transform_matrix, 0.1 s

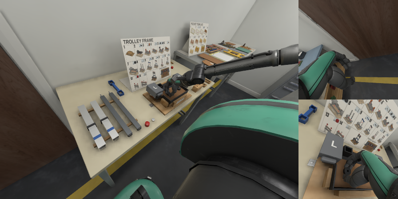R 391 -492 829, 0 1 -100, 94 -33 0, 17, tips 14 31 124, 23 63 125, 7 64 124, -10 43 56, -22 42 51. L 391 497 929, 0 0 -100, -90 -44 0, 31, tips 15 -24 125, 24 -70 125, 6 -70 125, -10 -40 66, -21 -39 60. Base. Head -42 34. Camera 169 -59 1199, 46 -55 -69, -65 -74 16
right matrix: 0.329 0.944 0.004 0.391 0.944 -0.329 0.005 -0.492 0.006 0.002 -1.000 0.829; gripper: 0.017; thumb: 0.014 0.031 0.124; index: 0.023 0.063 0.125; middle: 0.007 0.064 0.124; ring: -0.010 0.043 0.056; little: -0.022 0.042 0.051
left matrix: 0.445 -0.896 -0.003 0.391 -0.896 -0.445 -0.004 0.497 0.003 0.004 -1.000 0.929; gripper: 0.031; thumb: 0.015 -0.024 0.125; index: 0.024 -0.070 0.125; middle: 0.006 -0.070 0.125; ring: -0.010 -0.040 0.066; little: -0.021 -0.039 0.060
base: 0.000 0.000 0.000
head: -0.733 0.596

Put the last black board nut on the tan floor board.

right matrix: 0.555 0.832 -0.008 0.392 0.832 -0.555 0.005 -0.492 0.000 -0.009 -1.000 0.827; gripper: 0.002; thumb: 0.018 0.045 0.120; index: 0.022 0.055 0.123; middle: 0.006 0.057 0.122
left thumb: 0.015 -0.023 0.125; ring: -0.009 -0.040 0.066
head: -0.732 0.596
